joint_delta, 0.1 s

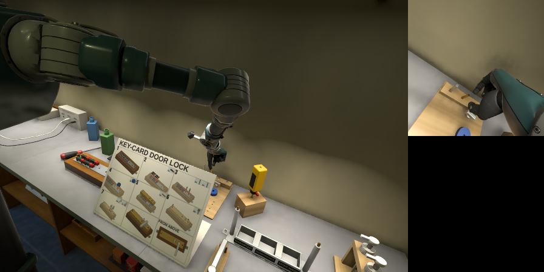R joints 72 70 -119 85 -152 25 -94, 505 -456 105, -1 -1 -100, 95 -31 -1, 10, tips 15 29 124, 15 64 125, 6 44 74, -10 40 66, -21 39 59. Torso joints 904. Base. Camera -308 -490 637, 90 10 -42, 17 -98 11

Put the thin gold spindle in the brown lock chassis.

R485490509481487486515499t500501500i500499500m500500500r500500500l500500500 B500500500
